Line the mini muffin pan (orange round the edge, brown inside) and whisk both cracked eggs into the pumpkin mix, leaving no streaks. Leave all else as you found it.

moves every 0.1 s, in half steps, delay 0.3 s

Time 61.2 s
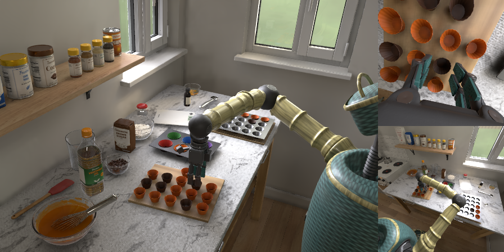C529 R521716526500600501532500595052e602666615

hold
hold
R501500502
hold
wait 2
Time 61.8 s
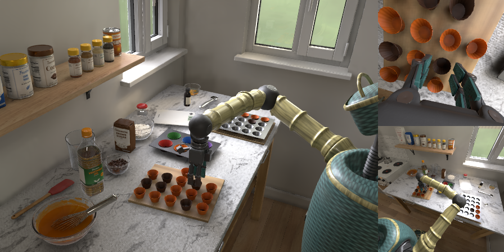C529 R521716526500600500532500595052e602666615

R503512501
R503520503
R502520504
R500514500
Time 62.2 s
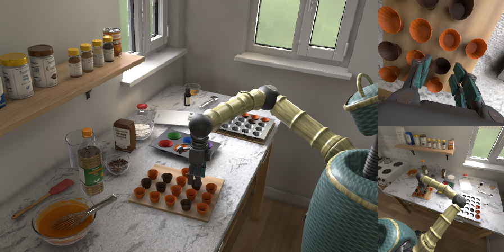C529 R521716526499600500532500595052e602666615

R500512500
R500510500500500500485
hold
hold
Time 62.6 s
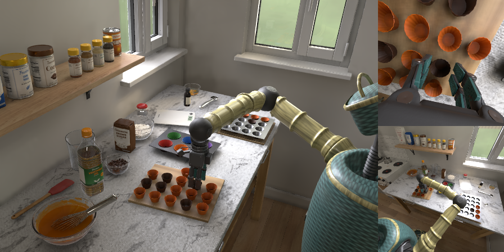C529 R522720527500600500532500595052e603668616

hold
R500496500500500500495
R500476500
R503452503500500500490
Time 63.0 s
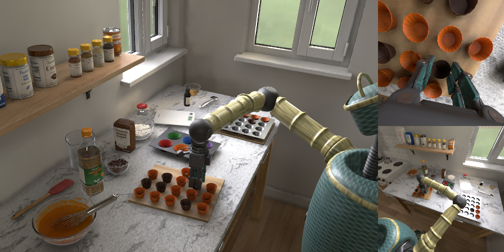C529 R522721527499600500532500595040e603669616

R517442530502502499500
R532448565500504500505
R546468596500506500505e577502556
R552488610499508498500
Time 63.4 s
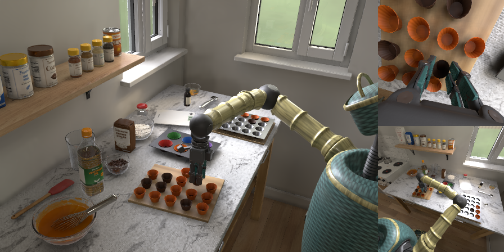C529 R522714528500600500533500595033e603666616

R554500616499510498500
R557500617500510500500
R557500617502508499500e601518552
R554500616502508499500e598520545
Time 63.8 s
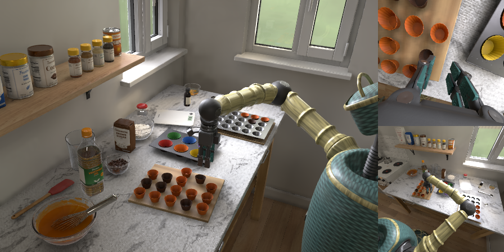C529 R532709549500600500537501593037e619665627

R552500615501508497500e595522539
R554500616501508497500
R554500616500510500500
R556500615500510500500
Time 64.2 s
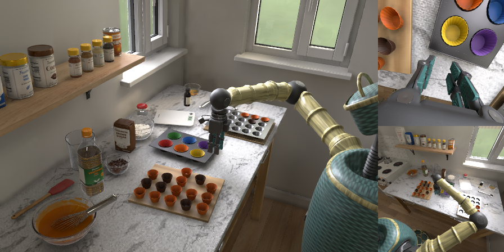C529 R544709575499600500544501590037e641669639

R556498615502508499500e591522519
R554498616502508499500e582524515
R554500616502508499500e581522511
R554500616502508499500
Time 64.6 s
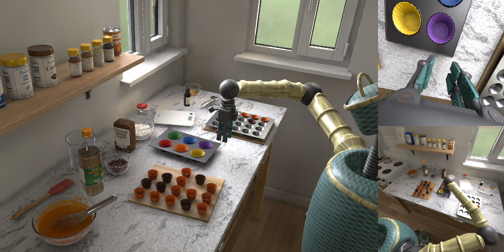C529 R556709601500600499549501587037e663673646

R554500616502510499500
R554498616502510499500
R554498616502508499500
R554498614502508499500e552518499
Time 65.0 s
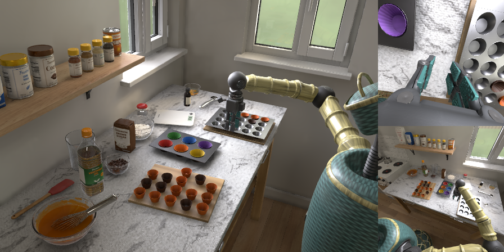C529 R568709627500600499555501584037e681678649

R553500612502508499500e543518499
R551502609502508499500e542514497
R541510585502508499500
R526520556
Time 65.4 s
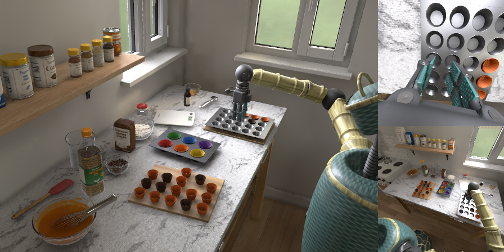C529 R578709649500600499560501580037e695681649

R509520527
R501512508
hold
R498502496
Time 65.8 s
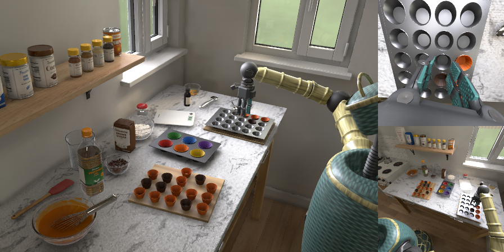C529 R588712669500600499563501577037e702684648

hold
hold
hold
hold
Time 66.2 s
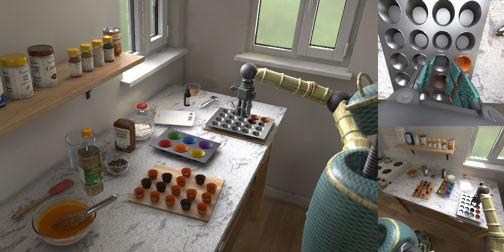C529 R588713669500600500563500577037e703684648

hold
R499498498
R498498496
hold
R499498498
hold
R499500498
R501514497
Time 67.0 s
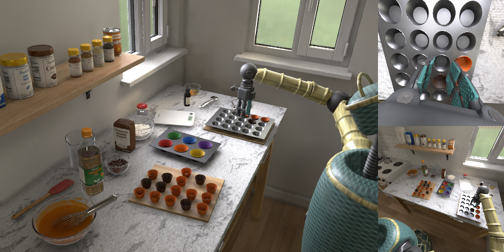C529 R588713669500600500563500577037e703684648

R501526497
R501524497
R501512497500500500515
R500504496
R498500496
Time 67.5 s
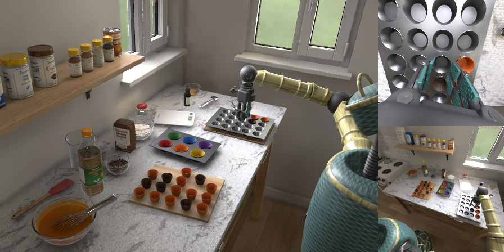C529 R588717669500600500564500577037e703685648

hold
hold
hold
hold
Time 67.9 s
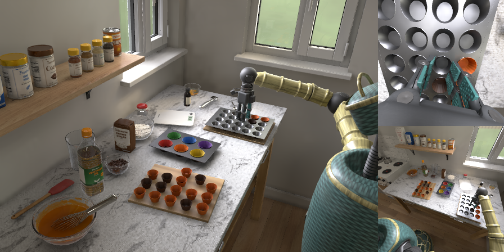C529 R588718669500600500564500577037e704686648

hold
R498494496
R494476487500498500500
R487460469500496500500
R469468433500494500500
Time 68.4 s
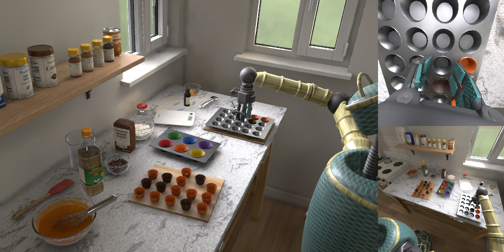C529 R588718669500600500564500577052e704686648

R451486397500494500500e460492504
R441498379500492500500e454492505
R442500377500492500500e445490504
R444498376500492500500
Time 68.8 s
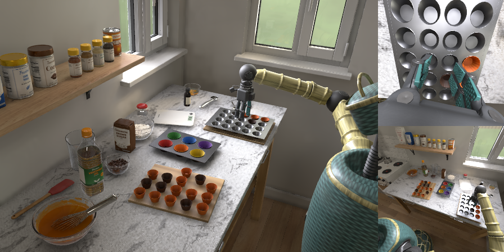C529 R585712661500600500561500579052e701683648

R442500375498492501500
R440502376498492501500
R442500377497492499500e420484495
R442500377497492499500e412486492
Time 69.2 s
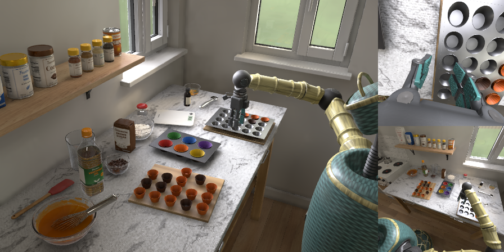C529 R572712635500600501557499582052e689681649

R442500377498492501500e408484488
R442500375498492501500e403484483
R442500375500492500500
R441500378500492500500
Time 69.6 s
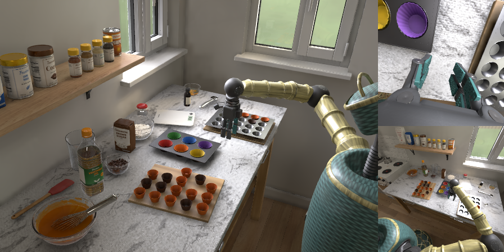C529 R560712608500600500552500586052e671676648

R442500377498492501500
R442500377498492501500e394486461
R442500377498492501500e393488455
R441500378498492501500e395484447
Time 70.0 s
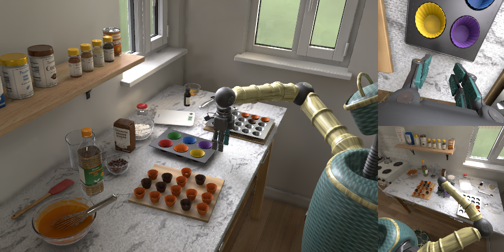C529 R549712584500600501547499588052e649671642

R442500377498492501500e396482440
R443500379499492503500e398486435
R443500379501492502500e400488430
R443498379498494501500e401488421
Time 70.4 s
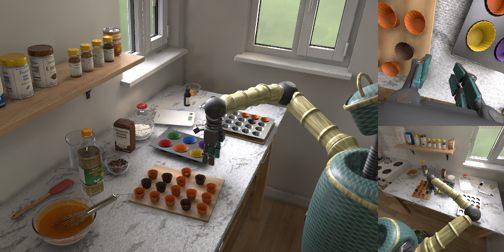C529 R535712554500600500541500591052e626667632

R445502382498494501500e409492421
R456512408499494503500
R470518435499496503500
R485518470498498501500
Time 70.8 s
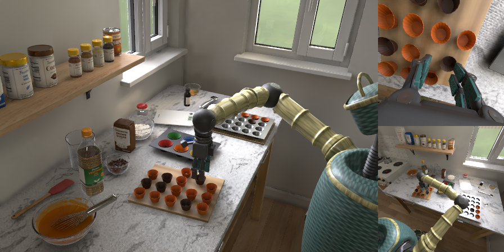C529 R523712527500600500536500593052e604664616

R494512492
R498506501
hold
hold
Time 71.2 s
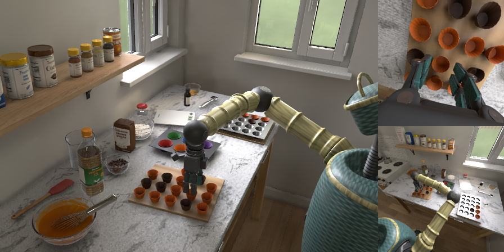C529 R516715512500600500533500594052e592664605

hold
hold
hold
hold
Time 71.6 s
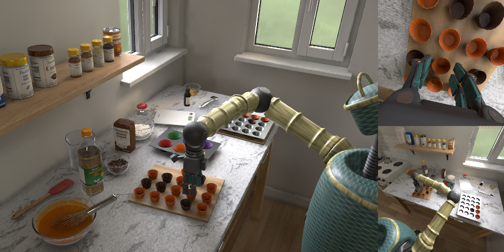C529 R516716512500600499533501594052e592665605

R503502501
hold
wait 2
R500510500
R501518502502498499500
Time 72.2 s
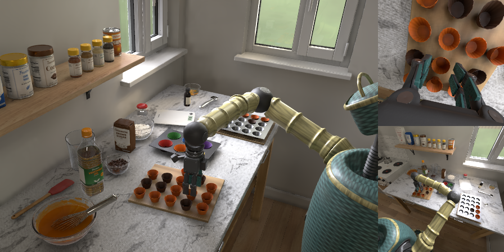C529 R516716512500600499533501594052e592665606

R501518502
R502514499
R502512499
R500510500500500500485
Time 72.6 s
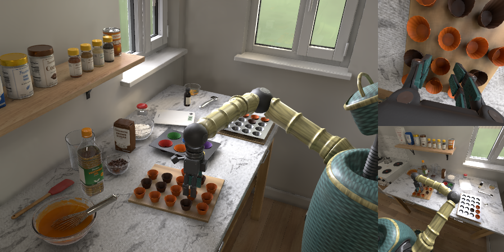C529 R517718512500600500533500595052e592666606

hold
hold
R500500500500500500492
hold
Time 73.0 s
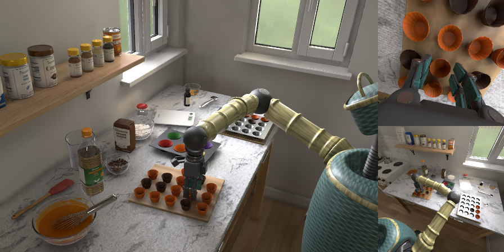C529 R517721512500600500532500595049e592667606

hold
R500496500
R500476500
R502452506
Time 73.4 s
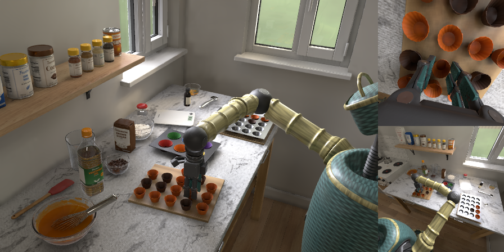C529 R517721512500600500532500595036e592667606

R514442533501504502500
R527448567500506500500
R536468600500508500500e571498563
R542490617500510500500e582512574
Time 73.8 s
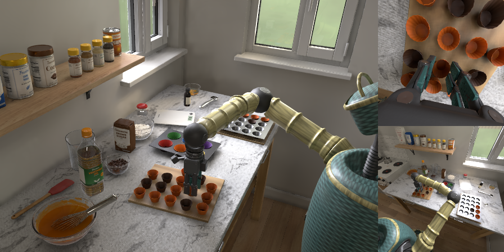C529 R517716513500600500532500595036e593664606

R546500622500510500500e591514574
R546500622499510498500e593514569
R548500621501512497500e592516561
R546500622502512499500e594516555
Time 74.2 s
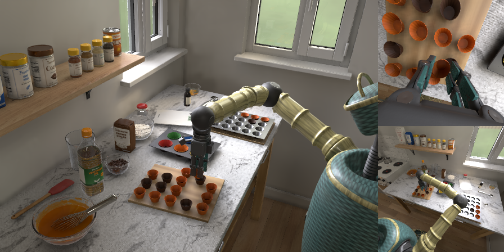C529 R524709532499600500538500593036e607663618

R546500622502510499500e596514550
R546498622502510499500e593516545
R543498621502510499500e591518539
R543500621500510500500e589520534
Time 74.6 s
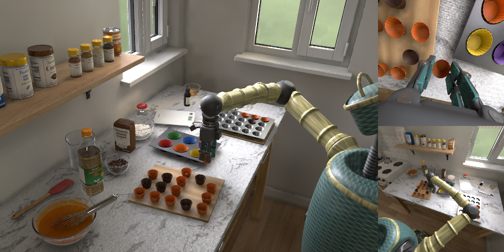C529 R534709559500600500545500589036e628667633

R545500620500510500500e589518529
R546498622502510499500e582518523
R546498622502512499500
R545500620502512499500
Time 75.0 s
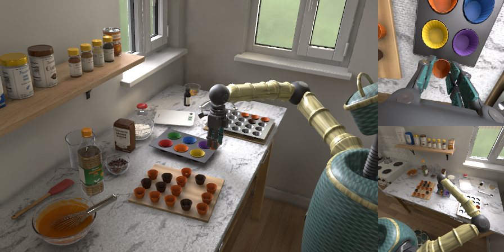C529 R544709586499600500552500586036e649671642

R545500620502510499500
R545500620502510499500
R543498621502510499500e558518508
R543498621502510499500e553518506
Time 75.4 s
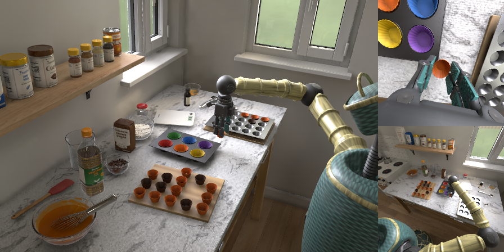C529 R554709613500600500559500581036e667675647

R543500621502510499500e547514504
R545498620502512499500e542510501
R545498620502512499500e533508501
R543500621502510499500e530508500
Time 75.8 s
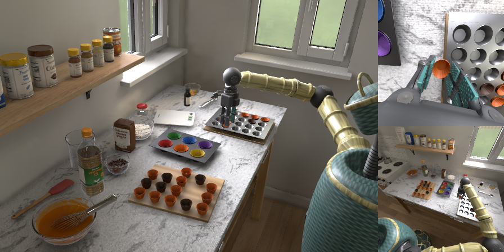C529 R563709640500600500565500576036e680678649

R543500621502510499500e520506500
R542500613502510499500
R532510589503508501500
R522518560503504501500
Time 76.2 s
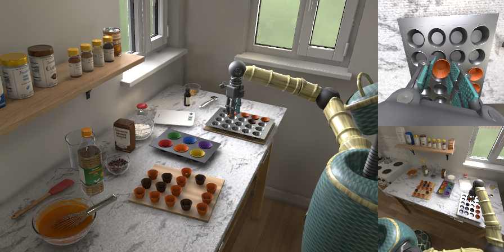C529 R572709664500600500570500571036e689680649

R508518529502502499500
R499512507
hold
R499500498
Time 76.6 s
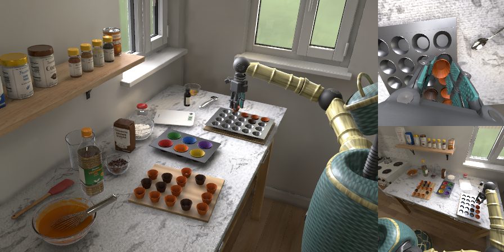C529 R581711687500600500575500567036e692682649

hold
R499500498
hold
hold
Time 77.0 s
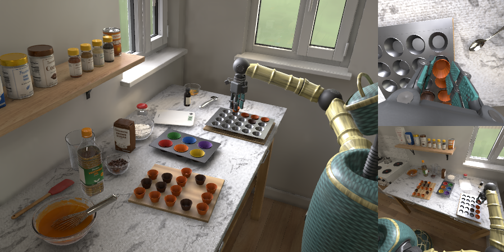C529 R581713688500600500575500566036e692682649

hold
hold
R498498496
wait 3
R498514496
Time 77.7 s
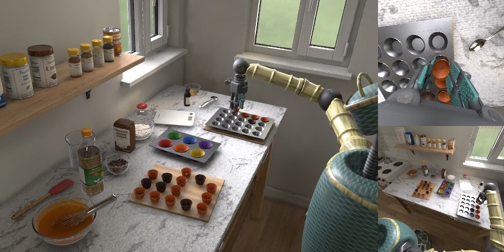C529 R581713688500600500575500566036e692682649

R498528496
R501526497
R499512498500500500516
R498502496
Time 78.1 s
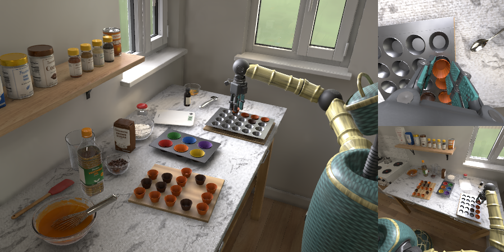C529 R581715688500600500575500566036e692682649

hold
hold
R499496498
R494476487500504500500
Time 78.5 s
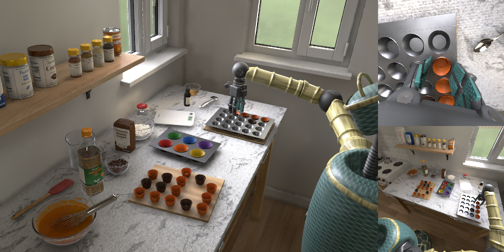C529 R581718687500600500575500566052e692684649

R485458470500506500500
R466466432501508502500e485492500
R449486398500510500500e478498501
R443500383499512498500e470494500
R439500378500512500500e461490500
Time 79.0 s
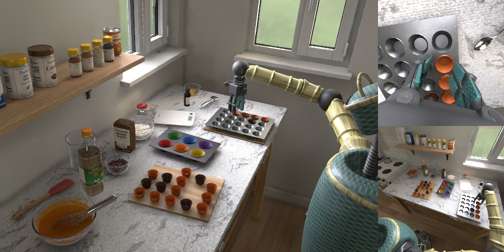C529 R579714685500600500576500564052e691682649

R438498376500510500500e454490498
R438498376498510501500e446488497
R439500378498510501500e439488496
R441500378498512501500
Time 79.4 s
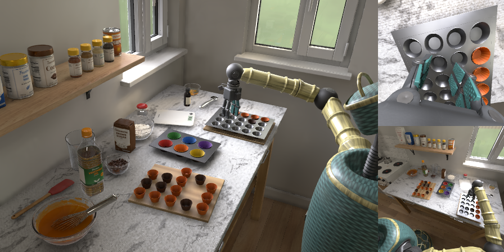C529 R568712661500600501582500558052e685680649

R440500376497512499500
R438500376497510499500
R437500379498510501500e419486485
R439500378498510501500e418486481
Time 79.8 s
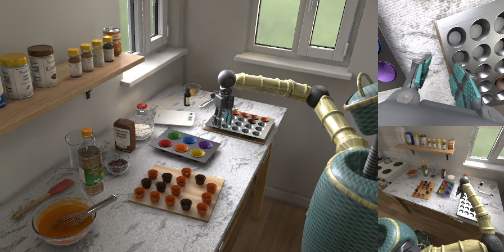C529 R555712634500600501586500551052e672677648

R441500378498512501500e414484476
R441500378500512500500e411482471
R439500378500510500500e409480465
R439500378498510501500e407484462
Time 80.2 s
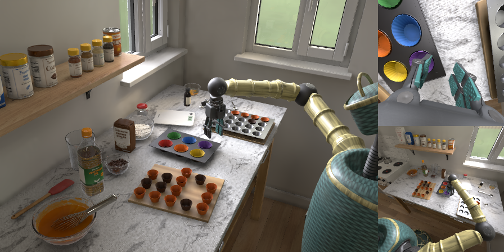C529 R542712608500600500590500544052e655673644

R440500380498510501500e407482455
R441500379498512501500e407486451
R441500379499512503500
R443500387499510503500
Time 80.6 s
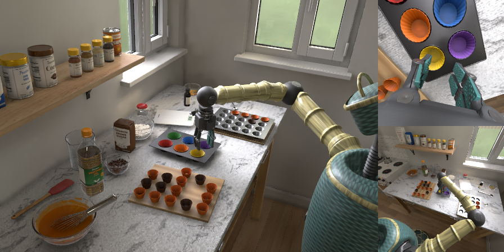C529 R529712581501600500593499536052e634669636

R454510409500508500500
R468518435500506500500
R485518470
R497510493
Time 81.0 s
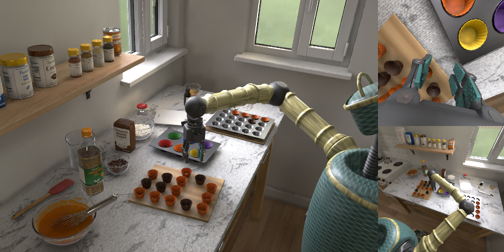C529 R518712558500600500596500529052e614665624

R500506500
hold
hold
hold
